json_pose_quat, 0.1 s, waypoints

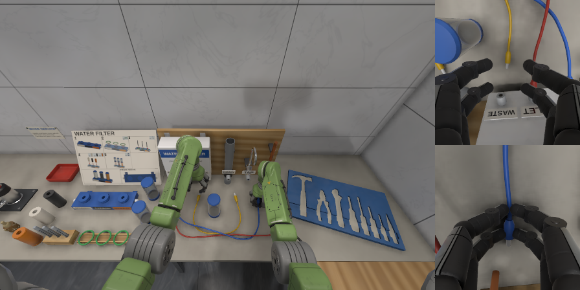R 534 -203 15, 0 0 -100, 14 99 0, 1, tips 18 -5 147, 18 11 147, -18 13 145, -18 -10 145. L 541 101 145, 0 0 -100, 14 99 0, 39, tips 19 27 146, 18 -27 147, -18 -28 146, -18 28 147. Base. Camera 114 0 831, 71 0 -70, 1 -100 0
{"right": {"position": [0.534, -0.203, 0.015], "rotation": [0.002, -0.068, -0.998, 0.001], "gripper": 0.001, "thumb": [0.018, -0.005, 0.147], "index": [0.018, 0.011, 0.147], "middle": [-0.018, 0.013, 0.145], "ring": [-0.018, -0.010, 0.145]}, "left": {"position": [0.541, 0.101, 0.145], "rotation": [0.002, 0.069, 0.998, -0.002], "gripper": 0.039, "thumb": [0.019, 0.027, 0.146], "index": [0.018, -0.027, 0.147], "middle": [-0.018, -0.028, 0.146], "ring": [-0.018, 0.028, 0.147]}, "base": [0.000, 0.000, 0.000]}

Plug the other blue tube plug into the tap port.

{"right": {"position": [0.534, -0.203, 0.012], "rotation": [0.000, -0.065, -0.998, 0.003], "thumb": [0.018, 0.040, 0.104], "index": [0.018, -0.046, 0.084], "middle": [-0.018, -0.041, 0.091], "ring": [-0.018, 0.042, 0.091]}, "left": {"position": [0.542, 0.101, 0.145], "rotation": [0.003, 0.069, 0.998, -0.002], "thumb": [0.019, 0.028, 0.146]}, "base": [0.000, 0.000, 0.001]}
